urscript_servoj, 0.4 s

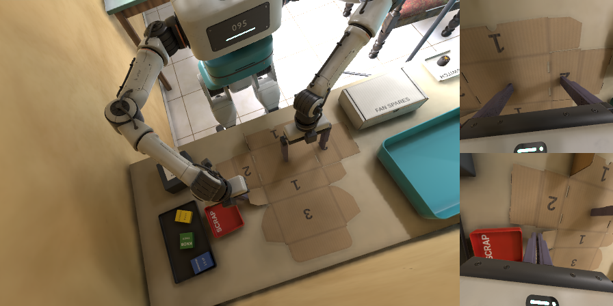R joints 98 35 -107 69 -67 72 -146, 577 -198 37, 2 26 -97, 7 96 26, 4. L joints 113 15 -126 93 103 -57 67, 507 66 16, 17 -1 -98, 5 100 0, 128. Torso joints 294. Base. Camera 753 -166 846, -39 -2 -92, 35 92 -17
servoj([1.7119, 0.6191, -1.8691, 1.2123, -1.1668, 1.2607, -2.5540]) # right
rq_move(247) # right
servoj([1.9676, 0.2569, -2.1909, 1.6186, 1.8020, -1.0026, 1.1717]) # left
rq_move(1) # left
set_torso([0.294])
set_base([0.000, 0.000, 0.0000])

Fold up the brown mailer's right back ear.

servoj([1.7443, 0.5674, -1.8728, 1.2158, -1.1065, 1.2456, -2.5131]) # right
rq_move(240) # right
servoj([1.9451, 0.2438, -2.2060, 1.6084, 1.7852, -0.9817, 1.1888]) # left
rq_move(0) # left
set_torso([0.293])
set_base([0.000, 0.000, -0.0002])
